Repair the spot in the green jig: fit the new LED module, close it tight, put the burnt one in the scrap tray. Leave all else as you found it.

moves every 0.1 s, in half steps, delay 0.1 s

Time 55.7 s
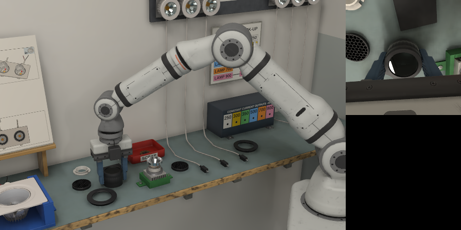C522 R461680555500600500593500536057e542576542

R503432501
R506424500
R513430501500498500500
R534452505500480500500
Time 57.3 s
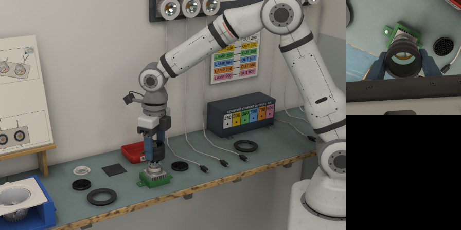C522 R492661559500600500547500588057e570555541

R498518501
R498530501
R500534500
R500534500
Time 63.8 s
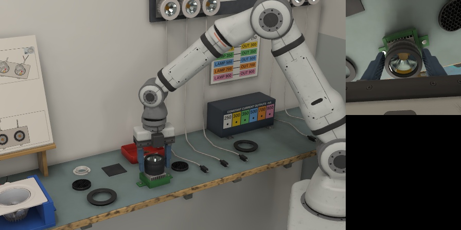C522 R491672559500600500591500541067e565558542

R500500500500474500460
R500500500500496500490
R500500500500508500490
R500500500500550500490
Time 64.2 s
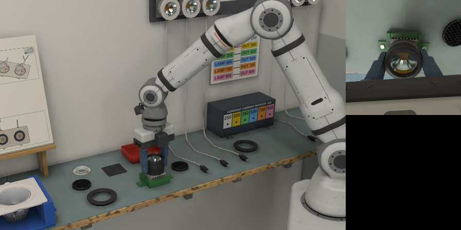C522 R491672559500600500581500559058e565558542

R500500500500594500500
R500500500500616500500
R500500500500622500500
R500500500500622500500
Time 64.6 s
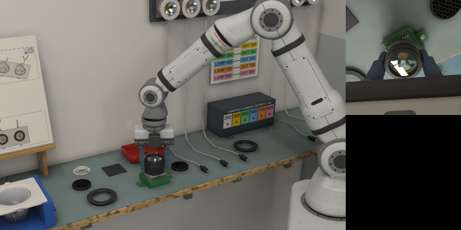C522 R491672559500600500600500494058e565558542

R500500500500622500500
R500500500500620500500
R500500500500620500500
R500500500500622500500
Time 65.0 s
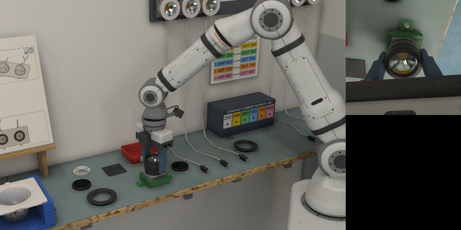C522 R491672559500600500558500419058e565558542

R500500500500622500500
R500500500498622501500
R500500500498622501500
R500500500500622500500
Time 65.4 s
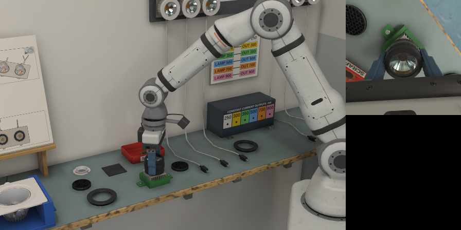C522 R491672559500600500472500404058e565558542

R500500500500620500500
R500500500500620500500
R500500500500622500500
R500500500500622500500
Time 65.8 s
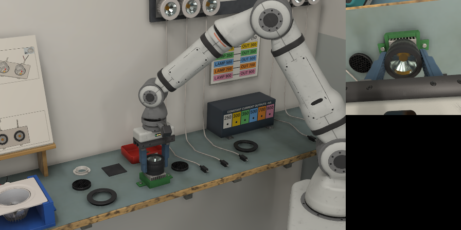C522 R491672559500600500408500462058e564558542

R500500500500622500500
R500500500500620500500
R500500500500620500500
R500500500500622500500
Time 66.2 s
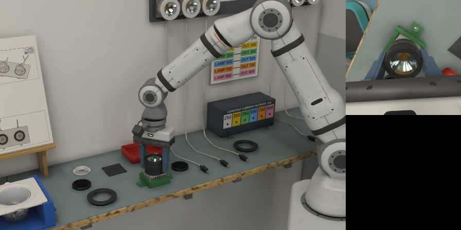C522 R491673559500600500412500548058e564558542

R500500500500614500500
R500500500500572500500
hold
R500500500500504500500
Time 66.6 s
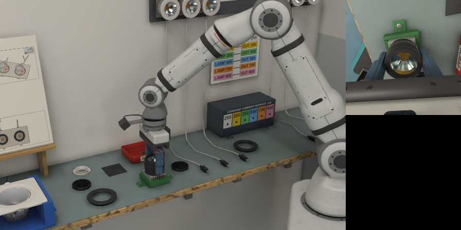C522 R491673559500600500460500592058e564558542

hold
R500500500500500500510
R500500500500500500508
hold
hold
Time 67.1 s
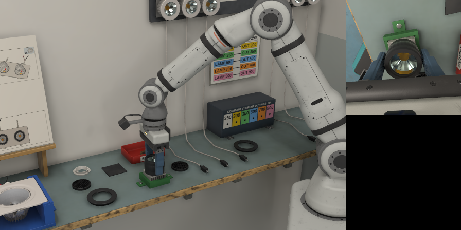C522 R491673559500600500461500592066e564558542

R500500500500492500500
R500500500500450500500
R500500500500406500500
R500498500500384500500
